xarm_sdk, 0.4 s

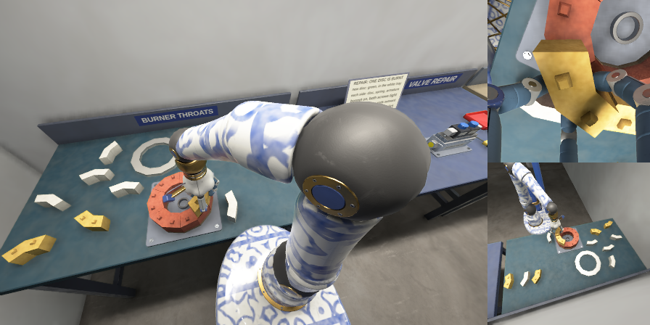R 319 198 114, 2 2 -100, 100 0 2, 41, tips 0 -27 145, 28 16 146, -22 13 146. Base. Camera 14 134 653, 61 -14 -78, -22 -98 0
arm.set_servo_cartesian([319.2, 198.1, 113.5, 178.7, -1.3, 89.8])
arm.set_gripper_position(244)
arm.move_thumb(0.0, -26.9, 145.1)
arm.move_index(28.0, 16.1, 146.5)
arm.move_middle(-22.5, 13.1, 145.8)
base.move(0.0, 0.0, 0.0)

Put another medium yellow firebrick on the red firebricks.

arm.set_servo_cartesian([320.3, 199.7, 102.0, 178.5, -1.5, 89.8])
arm.set_gripper_position(156)
arm.move_thumb(0.5, -22.8, 143.6)
arm.move_index(14.9, 10.6, 142.0)
arm.move_middle(-13.6, 10.7, 142.4)
base.move(0.0, 0.1, 0.0)
